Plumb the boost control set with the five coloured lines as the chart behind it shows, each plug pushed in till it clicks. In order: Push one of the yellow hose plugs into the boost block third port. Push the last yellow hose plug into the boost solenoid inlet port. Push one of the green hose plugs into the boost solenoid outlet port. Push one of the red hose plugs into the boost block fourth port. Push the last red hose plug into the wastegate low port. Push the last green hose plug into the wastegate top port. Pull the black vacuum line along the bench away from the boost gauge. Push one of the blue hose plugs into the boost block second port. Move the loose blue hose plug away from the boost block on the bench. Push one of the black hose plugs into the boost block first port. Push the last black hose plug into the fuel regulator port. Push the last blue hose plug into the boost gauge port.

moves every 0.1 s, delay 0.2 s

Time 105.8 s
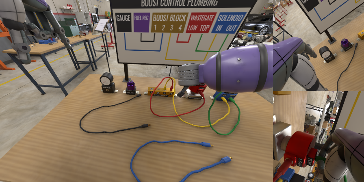C539 R587563348591540505494501600000t515539605i518562608m506545562r490543556e594511275 L448519308503600498482499402063t515508624i515405626m506456574r490460567e383514259

R500501500t501498500i500503500 L487563502495519491500i501511485
R496499500t500496501i499505500m500500501 L488563502496518492500t500499497i501510487
R491497500t501489501i499505500m500499505r500498505 L487564502496517492500t500495492i501510493
R487495501t502490501i500502499m500498507r500499505 L486565502496517492500t500490485i501509498
R484491504i500499499m500498508r500499505 L486566503495518491500t501489484i501505500
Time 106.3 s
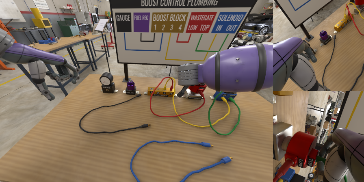C539 R585563348592540505494502600006t514535605i517567609m506545563r490543556e593511276 L442551308515598486449495414041t515496624i516424608m506456574r490460567e374530242

R487485511t502498501m500500506r500499505 L487564503495519491500t501490489i501504500
R493479518m500501504r500499505 L488558503496519491500t501490495i500502500
R498470521m500501503 L491544502497515493500t501491499i499500500
R501462519500500502500 L495529501498511496500t500496499i501507498m500500499r500499498
R504458509501501507500 L498513500499506498500t500502500i500501500m500501500r500499500
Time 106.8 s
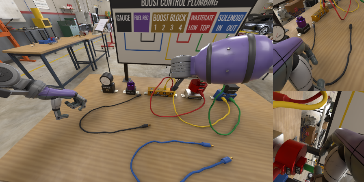C539 R580555354592540504494502600014t517527606i517568608m506543573r490540565e587507279 L436584309524592470423499436020t517479607i517432608m506456574r490460567e375534243

R507458497502502513500 Lt500498500
R512462483503504519500 Lt501494498i501503499m500500499r500500499
R515468473504505524500 Lt501486496i502511495m500500497r500500497
R518475466504505526500 Lt500499500i500499500m500499500r500501500
R520481462503505527500e540511463 Li499494502m500500501
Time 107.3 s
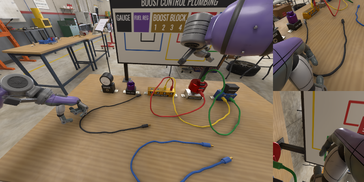C539 R583534352580560502499498600014t517527606i517568608m506544574r490540566e595500268 L435589309524591467419500442012t517473606i518436607m506457574r490459565e375535246

R522487459503505527500e540524464
R524493456503505527500e538529461 L500501500
R525499454503505527500e534529456
R525504454502506527500e530528451
R524510456502505527500e525531449
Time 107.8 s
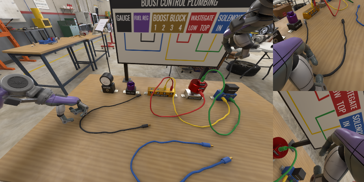C539 R592528331542591503509493599014t517527606i517568608m506544574r490540566e616511246 L435589309524591467419500442014t517473606i518433607m506456574r490460566e375535245

R524516456502505528500e521536446
R523522458503505528500
R522526461503506527500
R519529465502505526500
R516531470502504524500
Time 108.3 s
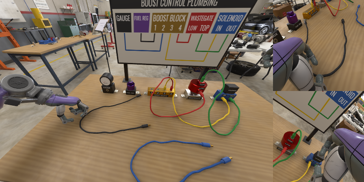C539 R603536308494600507521494598014t517527606i517568608m506544574r490540566e625528217 L435589309524591467419500442014t517473606i518433607m506456574r490460566e375535246

R512525480502503518500e494518464
R508517488501503512500e496513479 Le500500501
R503509494500501506500
hold
R500501500
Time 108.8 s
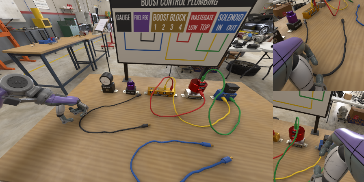C539 R608547296462591512529499596014t517527606i517568608m506544574r490540566e623536199 L435589309524591467419500442014t517473606i518433607m506456574r490460566e375534246

hold
hold
hold
L502501497500497500500
L504502494500493501500
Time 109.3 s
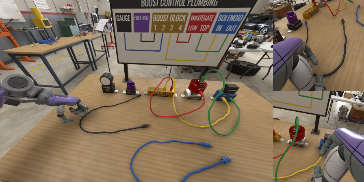C539 R608548296461591512528500596014t517527606i517568608m506544574r490540566e623536199 L435589309524591467419500442014t517473606i518433607m506456574r490460566e375535246

L505504490500488501500
L506505488500485500500
L507507488500486499500
L506509490500488500500
L503511495500493500500
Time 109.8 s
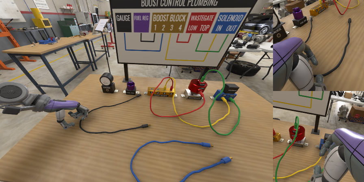C539 R608548296461591512528500596014t517527606i517568608m506544574r490540566e623536199 L438592304530591473433500426014t517473606i518433607m506456574r490460566e374534237

L501512498500497500500
L500509500
L500505500
hold
L500501500
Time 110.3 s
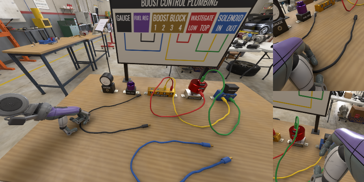C539 R608548296461591512528500596014t517527606i517568608m506544574r490540566e623536199 L439596303531591474438499422014t517473606i518433607m506456574r490460566e373534235

Lr500499500
hold
Lt500498500i500502500
Lt500495500i500505500
hold
Li500505500
Li500505500
Lt500499500
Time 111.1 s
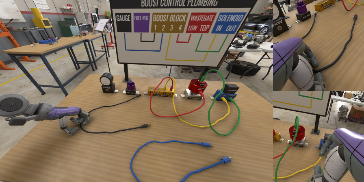C539 R608548296461591512528500596014t517527606i517568608m506544574r490540566e623536199 L439597303531591474438499422007t517469606i518438608m506457574r490460566e373534235

Lt500498500i501505500
Lt500497500i501505500
Lt500496500
Lt500496500i500505500
Li500505500
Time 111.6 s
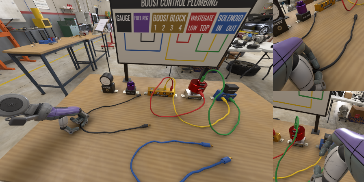C539 R608548296461591512528500596014t517527606i517568608m506544574r490540566e623536199 L439597303531591475438500422000t518465606i519445608m506457574r490460566e373534235

Lt500497500
Lt500497500i501505499
Lt500496500
Lt500495500i501502499
Lt500496498i501504497
Lt500492495i501509494m500500497r500500497
Lt501488493i502512492
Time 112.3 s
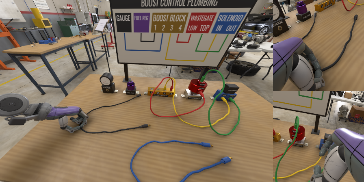C539 R608548296461591512528500596014t517527606i517568608m506544574r490540566e623536199 L439596303531591474438500422000t518462607i520448609m506457574r490459566e373534235

Li501512492m500500497
Lt500488493m500500497r500500497
Lm500500497
L500501500m500500497r500500497
Lm500500497r500500497
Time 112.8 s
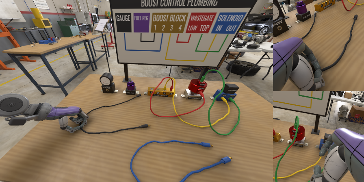C539 R608548296461591512528500596014t517527606i517568608m506544574r490540566e623536199 L439596303531591474438499422000t518462607i519448608m507456568r490459561e373534235

Lm500500497
Lm500500497r500499497
L500500500m500500497
L498497500500501500500m500499498
L495494499500503500500r499499499
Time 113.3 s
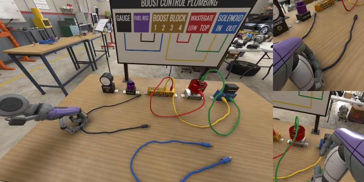C539 R608548296461591512528500596014t517527606i517568608m506544574r490540566e623536199 L439596303531591474438499422000t518462607i519448608m507456564r490458557e373534235

L487492498500508500500t501490494i502510493m500499499
L477492496500513500500t500493496i501507495r499499499
Re499500500 L467495493500516499500t500495497i501506496e500503497
L459499490500516499500t501493496i502507495
L454501489500511500500t501492496i502508495
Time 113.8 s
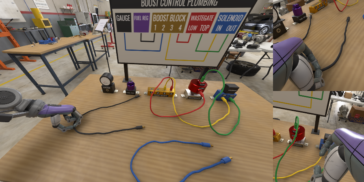C539 R608548296461591512528500596014t517527606i517568608m506544574r490540566e623536199 L429593301527591470425500433000t518463607i519448609m507455562r489457556e373533233

L452502488500505500500t500491495i501509494
L455504488t499490494i498510493
L462505490t499491495i498509494
L476505494t500490494i500510493
L488505497t500493496i500507495
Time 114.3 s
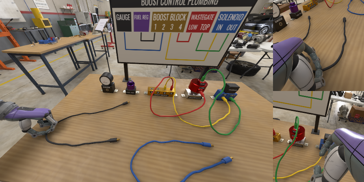C539 R608547296461591512528500596014t517527606i517568608m506544574r490540566e623535199 L406594295525591468419501441000t518463607i520448608m507455562r489457556e373532228

L495504498t500494497i501506496
Le500504501
L500500500
hold
hold
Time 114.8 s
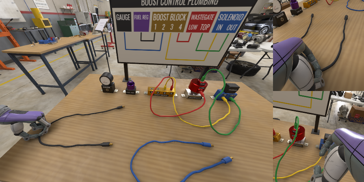C539 R608547296461591512528500596014t517527606i517568608m506544574r490540566e623535199 L402595294524591467419500441000t518463607i519448609m507455562r489457556e373533227

L500501500t500495497
Lt500498498i500501498m500500502r501501502
Lt500505501i499491499m500501507r501501505
Lt499510500i498485499m500500507r501502509
Lt499511500i498486500m500501509r500502508
L500499500r500501505
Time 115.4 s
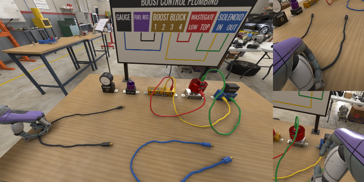C539 R608547296461591512528500596014t517527606i517568608m506544574r490540566e623535199 L402595294524591467419500441000t518465607i519444607m507456567r490458559e373533228

L500494500
L500489500r500500501
L500484500
L500480500
L500478500
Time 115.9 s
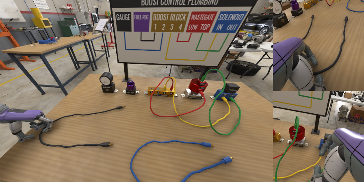C539 R608547296461591512528500596014t517527606i517568608m506544574r490540566e623535199 L402592294524591467419500441014t517474606i517432608m507457574r490460566e373532226

L500479500e499502497
L500487500e499503499
L500496500
hold
hold
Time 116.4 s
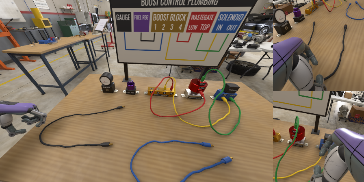C539 R608548296461591512528500596014t517527606i517568608m506544574r490540566e623536199 L402583294524591467419500441015t517474606i517432608m507457574r490460566e373533225

B499500500
B492496500
B480489499
B466481499
B456475499
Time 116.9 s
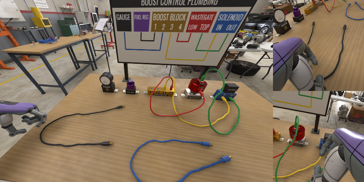C539 R608548296461592511528500596014t517527606i517568608m506544574r490540566e624535198 L403584293524591467419500441015t517474606i517432608m507457574r490460566e373533224

B452472500
B454474500
B460477499
B471484499
B485491500
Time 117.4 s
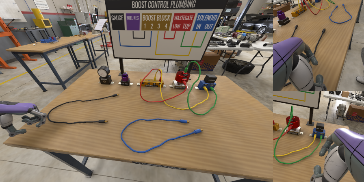C539 R608548296461591512528500596014t517527606i517568608m506544574r490540566e623536200 L402583294524591467419500441015t517474606i517432608m507457574r490460566e373533226

hold
hold
hold
hold
hold
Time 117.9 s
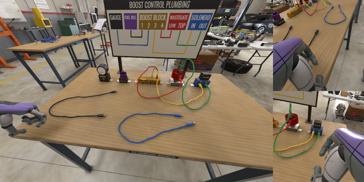C539 R608548296461591512528500596014t517527606i517568608m506544574r490540566e624535198 L403584294524591467419500441015t517474606i517432608m507457574r490460566e373533225

hold
hold
hold
L501500500
L508500501500498500500
L519501503500496500500
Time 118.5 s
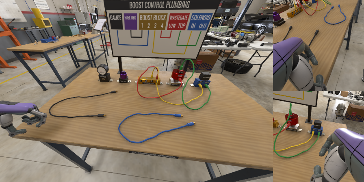C539 R608548296461591512528500596014t517527606i517568608m506544574r490540566e623536199 L402584294524591467419500441015t517474606i517432608m507457574r490460566e373533225

L534501506500494500500
L546502508500491500500
L555502510500490500500
L559502510500490500500
L562502510500491500500
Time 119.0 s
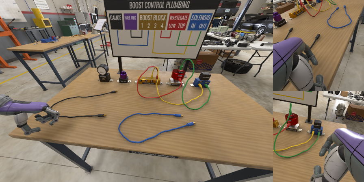C539 R608548296461591512528500596014t517527606i517568608m506544574r490540566e623536199 L419584297527591470426500433015t517474606i517432608m507457574r490460566e373533226

L564502511501491499500
L563503511501491499500
L563502511501491499500
L564502511501491500500
L565502511500491500500e518503557
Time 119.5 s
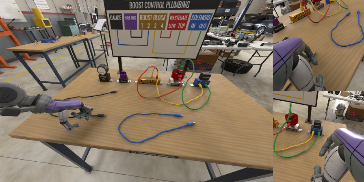C539 R608548296461591512528500596014t517527606i517568608m506544574r490540566e623536199 L452586303532591474438499422015t517474606i517432608m507457574r490460566e375534242

L564502512500492499500e525503560
L564502512501492500500e531505561
L562503511501491500500e540510559
L563502511501491500500e547511557
L563503512501491500500e554512553
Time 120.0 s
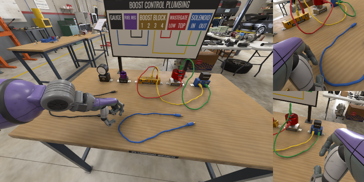C539 R608548296461591512528500596014t517527606i517568608m506544574r490540566e623536199 L487587308535591479450499413015t517474606i517432608m507457574r490460566e389537274

L564502513501490500500e560512548
L564503512501490500500e564512541
L563503511501490500500e567509534
L558502511501489500500
L554501510501489500500
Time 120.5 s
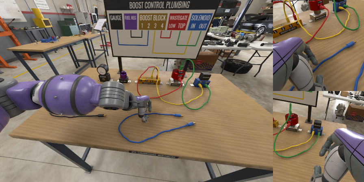C539 R608548296461591512528500596014t517527606i517568608m506544574r490540566e623536199 L524588315538591486467499406015t517474606i517432608m507457574r490460566e421543298

L540501507501492500500
L525502504501495500500
L512501503
hold
L500500501500499500500
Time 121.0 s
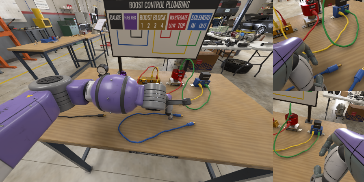C539 R608548296461591512528500596014t517527606i517568608m506544574r490540566e623536199 L542589318539591491479500402015t517474606i517432608m507457574r490460566e442546303

L500500500
hold
L501500500
L506503499500498500500e507499501
L512506498500496500500e515501501
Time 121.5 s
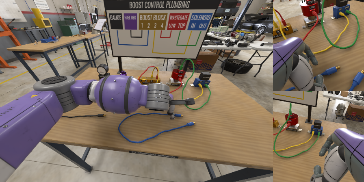C539 R608548296461591512528500596014t517527606i517568608m506544574r490540566e623536199 L543589319540591492479500402015t517474606i517432608m507457574r490460566e443546303

L516510498500496500500
L515513498501497500500
L510513498
L505511499500499500500
L501507500
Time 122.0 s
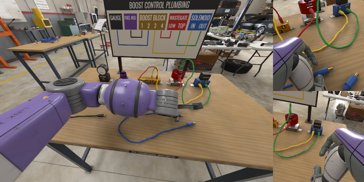C539 R608548296461591512528500596014t517527606i517568608m506544574r490540566e623536199 L549594318540591494485500401015t517474606i517432608m507457574r490460566e451549303

L500504500
hold
hold
Lt501495500i501505500
hold
Li500505500
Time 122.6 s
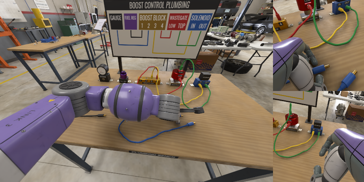C539 R608548296461591512528500596014t517527606i517568608m506544574r490540566e623536199 L550596318540591494485500401014t517474606i517432608m507457574r490460566e451551302

Li500505500
Lt500499500
Lt500498500i501505500
Lt500497500i501505500
Lt500496500
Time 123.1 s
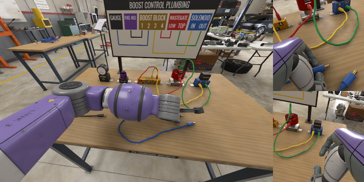C539 R608548296461591512528500596014t517527606i517568608m506544574r490540566e623536199 L550596318540591494486500401005t518469606i518440608m507457574r490460566e451551302

Lt500496498i500503498r500500499
Lt501487493i502511492m500500497r500500497
Lt502480487i504519486
Lt502483491i504516490m500500497r500500497
Lt501489495i502511494m500500497r500500497
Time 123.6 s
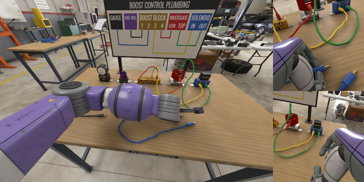C539 R608548296461591512528500596014t517527606i517568608m506544574r490540566e623536199 L550596318540591494485500401001t518466605i519443607m507457572r490460564e451551302

Lt501492497i502508496m500500497r500500497
Lt501492496m500500497r500500497
Lm500500497r500500497
hold
Lm500500497r500499498
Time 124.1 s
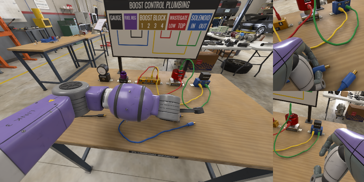C539 R608548296461591512528500596014t517527606i517568608m506544574r490540566e623536199 L550596318540591494485500401001t518466606i520443607m507457568r490460560e451551302

L500498500
L500493500
L495485500503502501500m500499498r500499499
L487478500507506503500e487479504
L478472500512510506500e478472504
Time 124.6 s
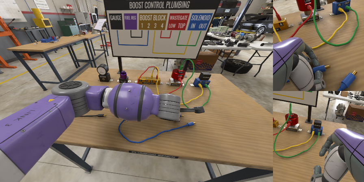C539 R608548296461591512528500596014t517527606i517568608m506544574r490540566e623536199 L550594318540591494485500401001t518466606i520443607m507456564r490459557e450549303

L468469499517514509500r499499499
L462469499520517511500t502490495i501510495m500499500
L459469499522518512500t502488493i501512493
L460470499521518512500t502486492i501514491e456469490
L458470500522519512500t502483490i501516489e452470484
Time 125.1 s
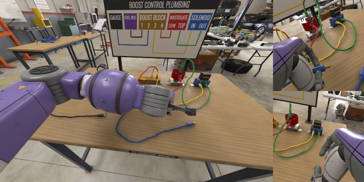C539 R608548296461591512528500596014t517527606i517568608m506544574r490540566e623536199 L534579318527595514461524411002t518466606i521443607m507455563r489457556e434534302

L459474503521518512500t502481488i502518487e452477479
L458479510522518512500t503480487i503520486e449482474
L460487518521518512500
L460493526522519512500t502482489i504518488
L459497531522519512500t502480487i504519486
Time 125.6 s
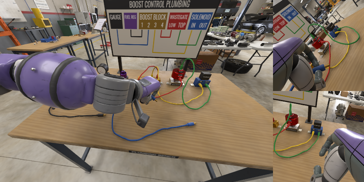C539 R608547296461591512528500596014t517527606i517568608m506544574r490540566e623535199 L511565322517588545428542445001t519465605i519443607m507455563r489457556e408523290

L460499532521518511500t502480488
L464500534522518511500e475497473
L472503537522519512500e489496486
L483507542522519512500e501501501
L493511546522518511500
